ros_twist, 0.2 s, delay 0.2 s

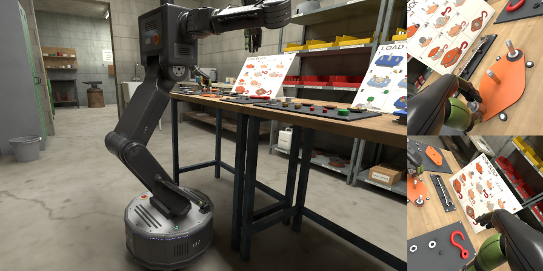R 356 -231 1126, 0 0 -100, 89 45 0, 96, tips 15 -12 123, 21 106 124, 4 106 125, -13 107 122, -28 104 102. L 415 185 896, 2 -1 -100, -79 61 -2, 13, tips 15 -32 124, 24 -59 125, 7 -60 125, -10 -43 56, -22 -42 51. Base. Camera -593 -1010 996, 62 74 -26, 77 -64 1

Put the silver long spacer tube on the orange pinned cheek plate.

right_twist: {linear: {x: 0.000, y: 0.000, z: 0.000}, angular: {x: 0.00, y: 0.00, z: 0.00}}
right_gripper: {position: 0.096}
right_thumb: {thumb_x: 0.000, thumb_y: 0.000, thumb_z: 0.000}
right_index: {index_x: 0.000, index_y: 0.000, index_z: 0.000}
right_middle: {middle_x: 0.000, middle_y: 0.000, middle_z: 0.000}
right_ring: {ring_x: 0.000, ring_y: 0.000, ring_z: 0.000}
right_little: {little_x: 0.000, little_y: 0.000, little_z: 0.000}
left_twist: {linear: {x: 0.000, y: 0.000, z: 0.000}, angular: {x: 0.00, y: 0.00, z: 0.00}}
left_gripper: {position: 0.017}
left_thumb: {thumb_x: -0.003, thumb_y: 0.042, thumb_z: 0.006}
left_index: {index_x: 0.002, index_y: -0.027, index_z: 0.003}
left_middle: {middle_x: 0.003, middle_y: -0.031, middle_z: 0.006}
left_ring: {ring_x: 0.000, ring_y: 0.000, ring_z: 0.000}
left_little: {little_x: 0.000, little_y: 0.000, little_z: 0.000}
cmd_vel: {linear: {x: 0.000, y: 0.000}, angular: {z: 0.00}}
